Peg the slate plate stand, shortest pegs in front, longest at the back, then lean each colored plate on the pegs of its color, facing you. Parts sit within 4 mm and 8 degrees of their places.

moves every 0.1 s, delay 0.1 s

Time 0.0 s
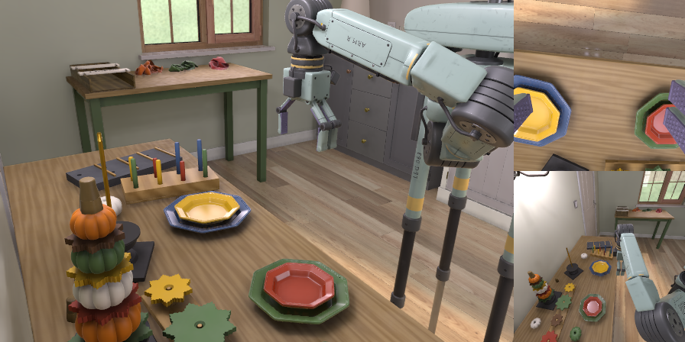C523 R523572464500600500560500420120e588539407

hold
R500497500
R500491500e500491500
R500482500e500482500
R500475500e500477500
R500474500e500477501
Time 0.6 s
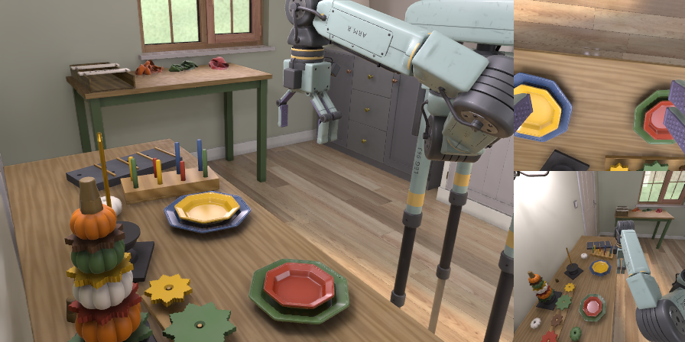C523 R523566464500600500560500420120e588536407

R500478500e500479501
R500481500e500480500
R500482500e500480499
R500486500e500482498
hold
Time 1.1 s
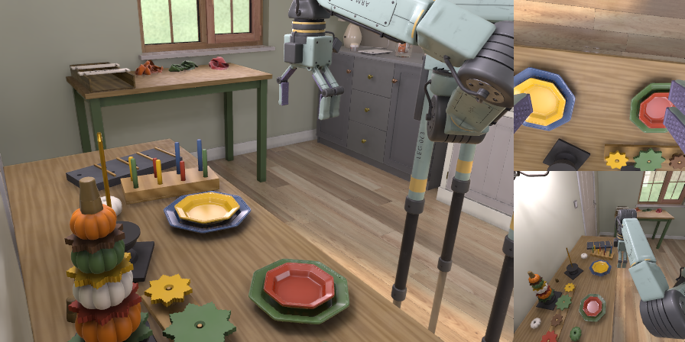C523 R523554464500600500560500420120e587522407

hold
hold
hold
hold
hold
B500498500
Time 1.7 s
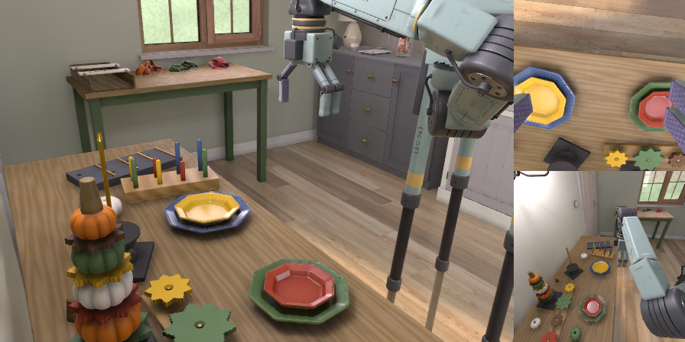C523 R523554464500600500560500420120e588522407

B500495500
B501491501
B501487501
B502483502
B502480502
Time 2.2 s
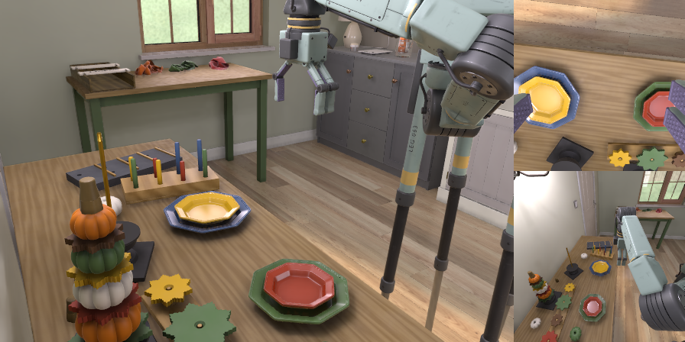C523 R520554468500600500560500420120e584522411

B502477502
B502474502
B503471503
B503469503
B503466503
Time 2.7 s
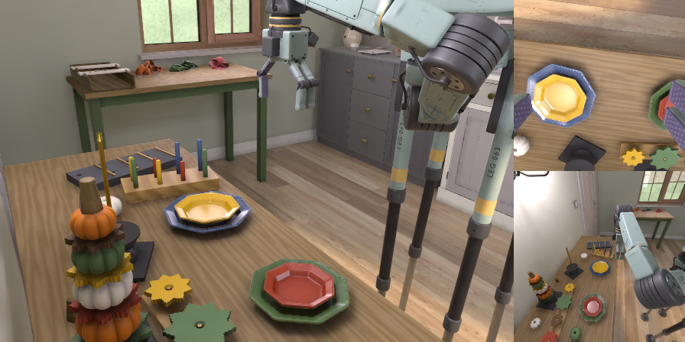C523 R511554477500600500561500421120e576522421

B503463503
B504461503
B504459504
B504457504
B504456504
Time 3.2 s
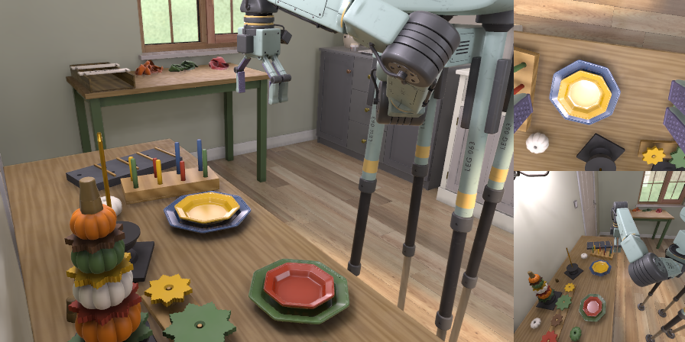C523 R497554491500600500562500422120e563522435

B504457504
B504456504
B504454504
B504454504
B504454504
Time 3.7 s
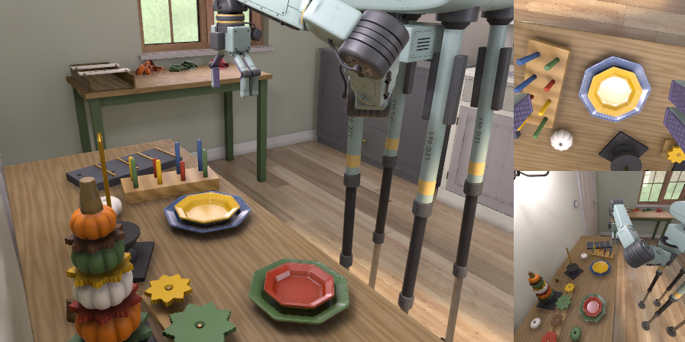C523 R481554506500600500563500423120e548522452

B504454504
B504456504
B504457504
B504458504
B504460504
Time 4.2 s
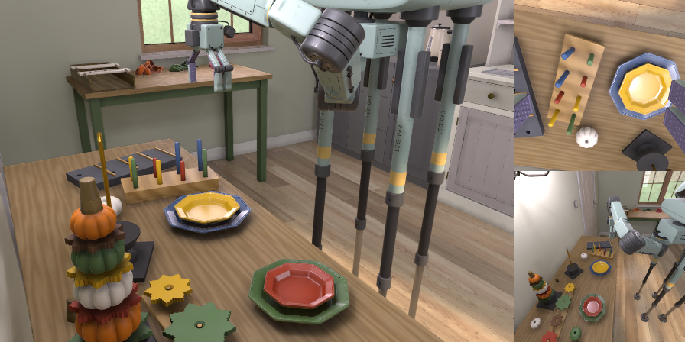C523 R466554521500600500564500424120e533522468

B504461503
B503463503
B503466503
B503469503
B503472503
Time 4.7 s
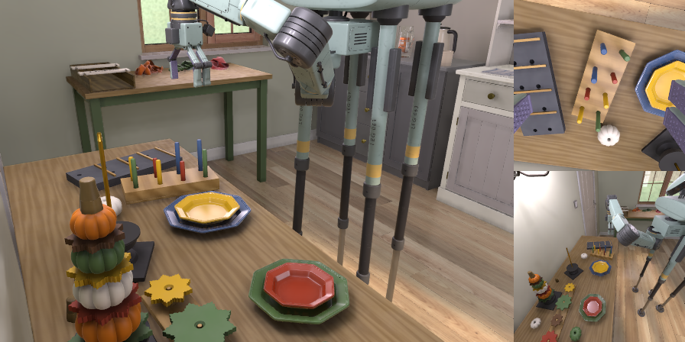C523 R453554533500600500565500424120e520522480

B502474502
B502477502
B501481502
B501484502
B501487501
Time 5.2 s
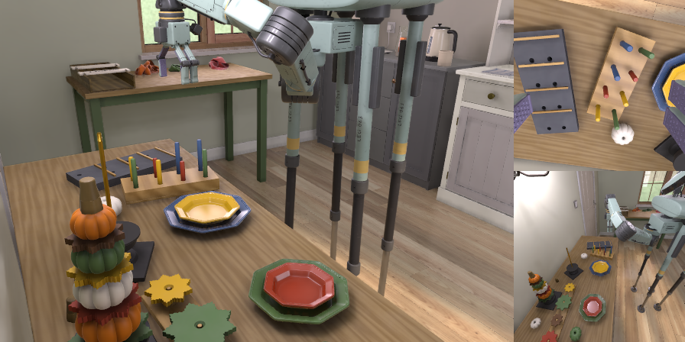C523 R445554539500600500566500425120e514522487

B501491500
B501495500
hold
hold
hold
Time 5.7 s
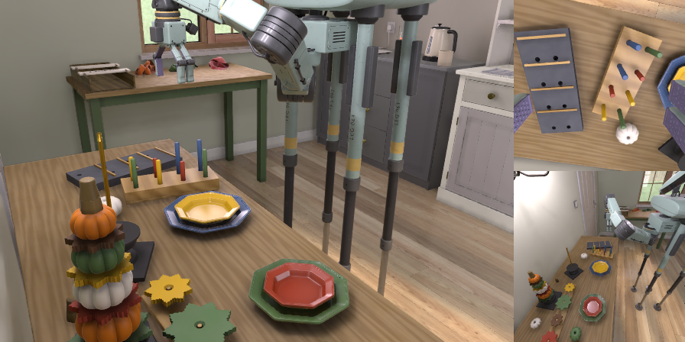C523 R443554541500600500566500425120e511522490

hold
R500490499500499500500
R501482497500497500460
R502485493500491500460
R503496488500486500460
